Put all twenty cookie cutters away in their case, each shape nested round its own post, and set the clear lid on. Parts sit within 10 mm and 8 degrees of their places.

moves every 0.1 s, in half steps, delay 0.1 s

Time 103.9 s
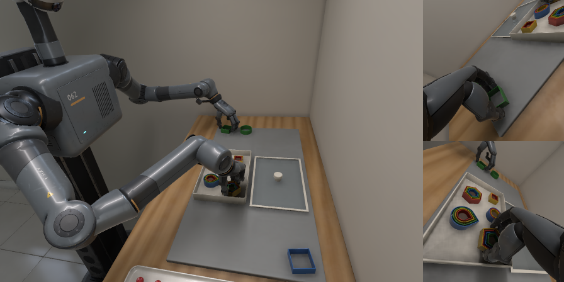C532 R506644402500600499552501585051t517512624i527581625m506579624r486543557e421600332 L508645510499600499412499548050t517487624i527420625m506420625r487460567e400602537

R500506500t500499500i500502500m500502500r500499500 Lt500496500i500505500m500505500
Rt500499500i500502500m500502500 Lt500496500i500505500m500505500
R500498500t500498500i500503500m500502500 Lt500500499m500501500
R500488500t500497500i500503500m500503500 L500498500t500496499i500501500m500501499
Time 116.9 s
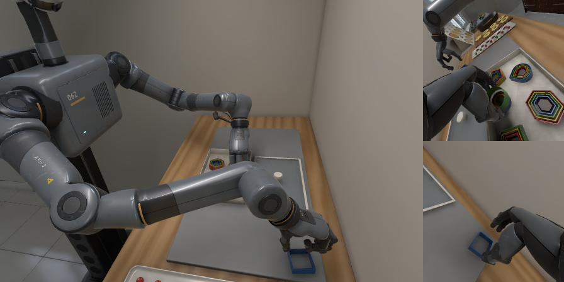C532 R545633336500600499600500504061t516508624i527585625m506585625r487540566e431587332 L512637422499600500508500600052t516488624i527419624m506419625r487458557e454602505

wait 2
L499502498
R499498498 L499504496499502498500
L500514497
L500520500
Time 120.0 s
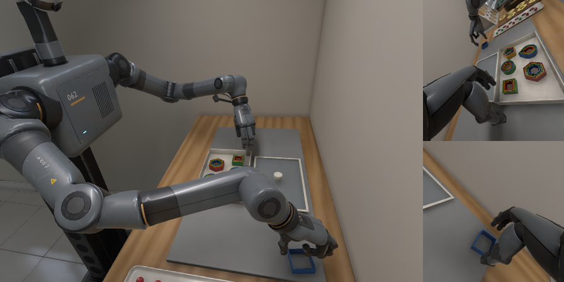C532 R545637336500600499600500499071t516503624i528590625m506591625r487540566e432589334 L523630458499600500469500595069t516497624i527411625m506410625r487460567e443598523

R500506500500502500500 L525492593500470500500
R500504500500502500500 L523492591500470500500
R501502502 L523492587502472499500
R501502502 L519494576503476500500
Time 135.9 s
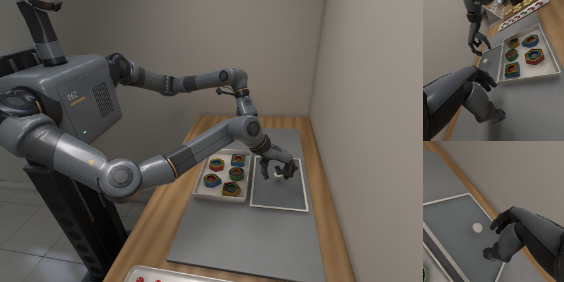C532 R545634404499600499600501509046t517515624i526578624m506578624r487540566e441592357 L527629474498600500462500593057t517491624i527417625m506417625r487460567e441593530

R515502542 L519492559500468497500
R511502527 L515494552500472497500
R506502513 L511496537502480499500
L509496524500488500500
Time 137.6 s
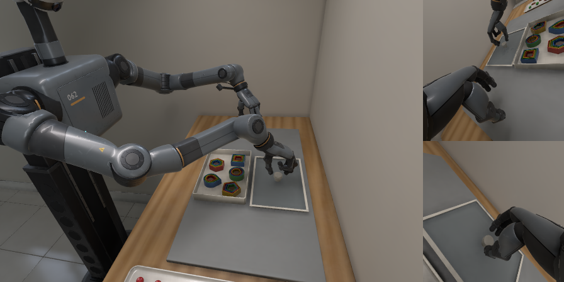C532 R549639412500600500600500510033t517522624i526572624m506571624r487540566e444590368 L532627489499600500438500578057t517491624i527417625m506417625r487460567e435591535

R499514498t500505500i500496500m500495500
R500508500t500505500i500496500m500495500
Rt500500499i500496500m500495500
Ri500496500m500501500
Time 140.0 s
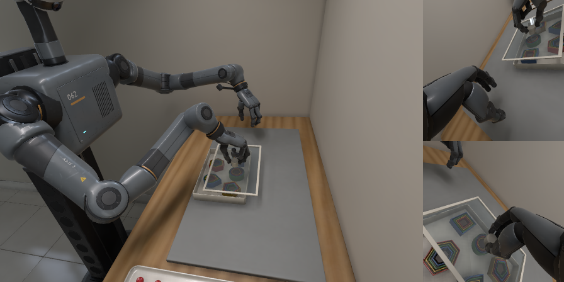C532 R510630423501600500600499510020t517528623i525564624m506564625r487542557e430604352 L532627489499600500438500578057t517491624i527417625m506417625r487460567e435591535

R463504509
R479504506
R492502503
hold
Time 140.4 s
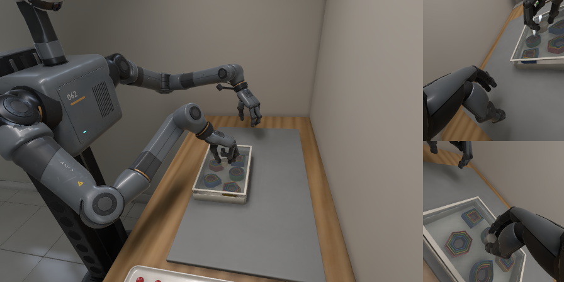C532 R503631425500600500600500510020t517528623i525564624m506564625r487542557e426607351 L532627489499600500438500578057t517491624i527417625m506417625r487460567e435591535

R498500501
hold
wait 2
R499502498496498501500e508494497
R496506498492498503500e510492497
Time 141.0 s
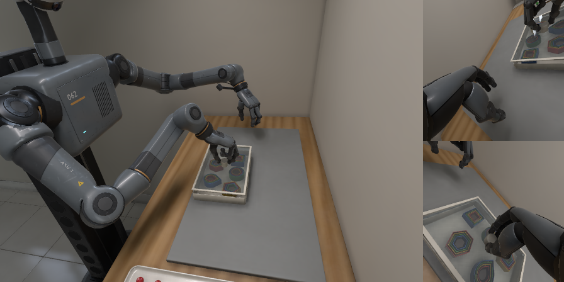C532 R502631425500600500600500510020t517528623i525564624m506564625r487542557e426607352 L532627489499600500438500578057t517491624i527417625m506417625r487460567e435591535

R496510498
R497512500
R503510500
R505504503
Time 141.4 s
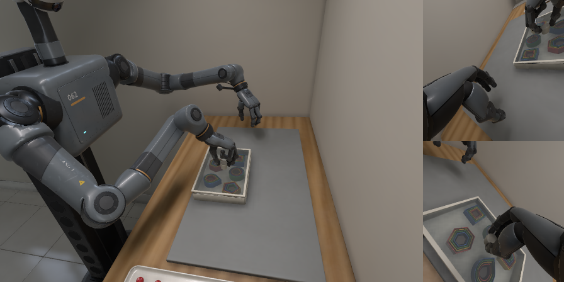C532 R502634424498600497599502511020t517528623i525564624m506564625r487542557e427606351 L532627489499600500438500578057t517491624i527417625m506417625r487460567e435591535

R507502505499500498500
R507502505
R501504502500500497500
R497506500502500496500
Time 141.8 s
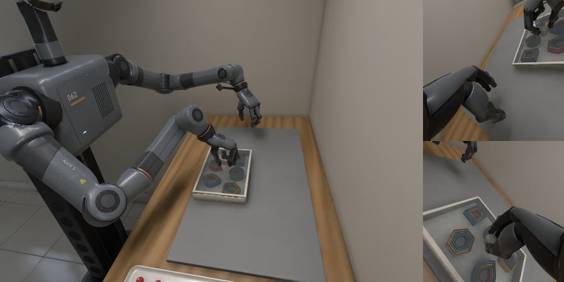C532 R503635425499600496599501510020t516527623i525563624m506563625r487542557e428606352 L531627489499600500438500578057t517491624i527417625m506417625r487460567e435591535

R499506498t502518495i500494499r500501500
R500504500
hold
hold
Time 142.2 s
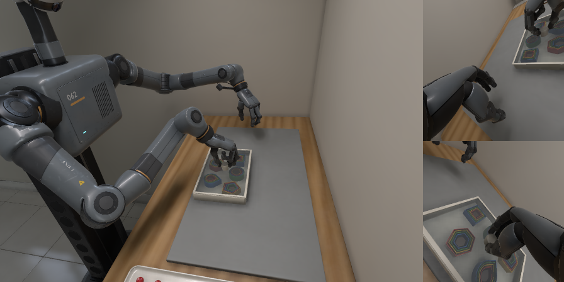C532 R503635425501600497599500510020t517527623i525563624m506563625r486543557e427607352 L531627489499600500438500578057t517491624i527417625m506417625r487460567e435591535

hold
R500506500t501509498i500497499m500495498
R500508500t500501500i500501500m500500501
Rt500499500m500501500
R500504500t500499500i500502500m500502500
R500498500t500498500i500502500m500502499
R500488500t500498500i500503500m500503500
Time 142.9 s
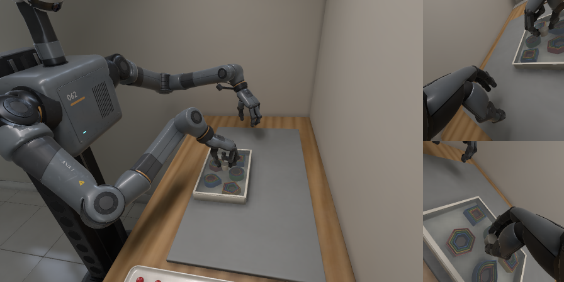C532 R503636425501600497599500510024t516525624i525565624m506565625r486543557e427607352 L531627489499600500438500578057t517491624i527417625m506417625r487460567e435591535

R499470498t500492500i501509501m500510500r500499504
R498454497t500488500i501514500m500514500r500499505
R497450487t500485500i502516500m500516500r500499505
R493452472t500491500r500499505
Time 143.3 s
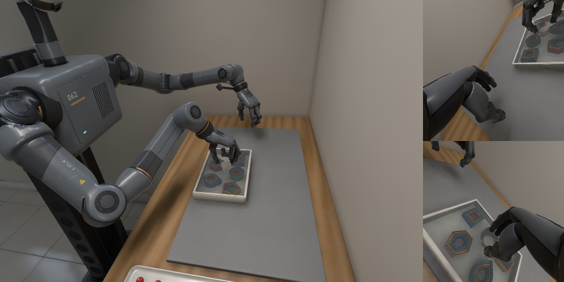C532 R503630425501600497599500510041t516517624i526574625m506575625r487542560e428606352 L532627489499600500438500578057t517491624i527417625m506417625r487460567e435591535

R489460447r500499504
R483466427r500499504
R481470418e470494440
R482472420e469490441
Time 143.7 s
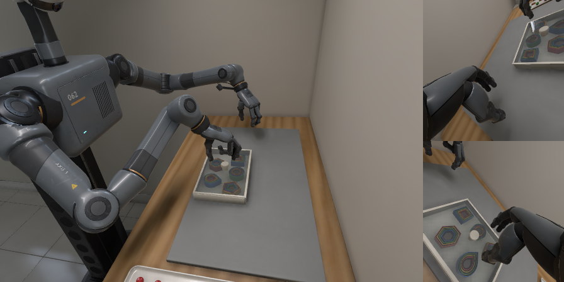C532 R500621414501600497599500510060t516508624i527585625m506585625r487541565e425605345 L532627490499600500438500578057t517491624i527417625m506417625r487460567e435591535

R486476427
R486478437500498500500
R490484455
R494488469
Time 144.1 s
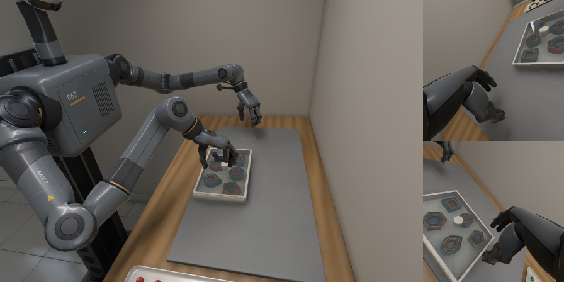C532 R497615398501600497599499511060t516508624i527585625m506585625r487540567e418603333 L532627489499600500438500578057t517491624i527417625m506417625r487460567e435591535

R496492482
R499498493
hold
hold
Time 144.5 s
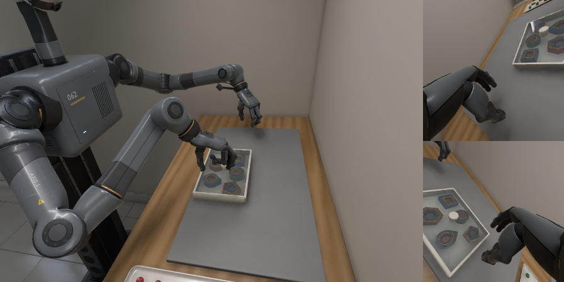C532 R496613393501600497599499511060t516508624i527585625m506585625r487540567e416603331 L532627489499600500438500578057t517491624i527417625m506417625r487460567e435591535

hold
hold
hold
hold
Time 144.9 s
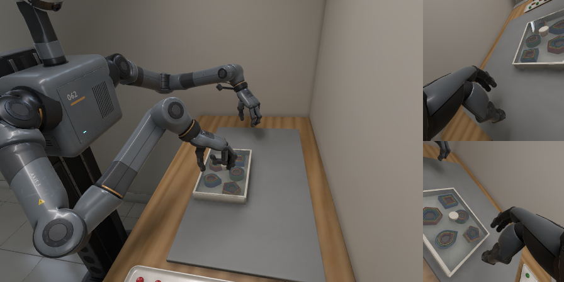C532 R496613393501600497599499511060t516508624i527585625m506585625r487540567e416603331 L532627489499600500438500578057t517491624i527417625m506417625r487460567e435591535

hold
hold
hold
hold
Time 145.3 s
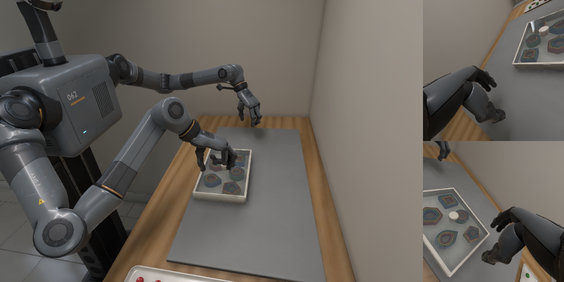C532 R496613393501600497599499511060t516508624i527585625m506585625r487540567e416603331 L532627489499600500438500578057t517491624i527417625m506417625r487460567e435591535

done
